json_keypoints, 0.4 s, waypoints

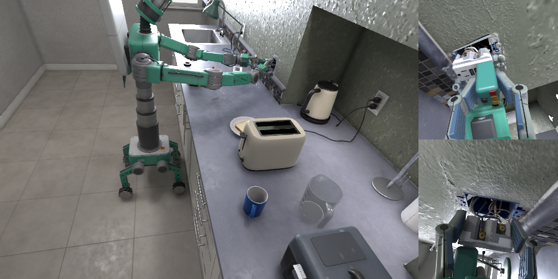R 852 -42 1092, 79 60 12, 6 12 -99, 66. L 784 -33 1109, 94 -33 5, -9 -13 99, 27. Base. Camera 108 -1469 1701, 20 74 -65, 98 -19 8
{"right": {"points": [756.6, -113.5, 1076.9, 848.7, -46.5, 1134.2, 854.3, -36.5, 1048.8]}, "left": {"points": [671.2, 7.2, 1103.1, 782.0, -35.6, 1131.9, 786.4, -29.7, 1085.5]}, "base": [0.0, 0.0, 0.000]}

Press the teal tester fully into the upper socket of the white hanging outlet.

{"right": {"points": [750.2, -111.7, 1078.6, 841.9, -43.0, 1126.9, 846.7, -35.0, 1062.6]}, "left": {"points": [685.1, 8.3, 1105.0, 797.2, -32.0, 1125.7, 800.1, -28.1, 1096.0]}}
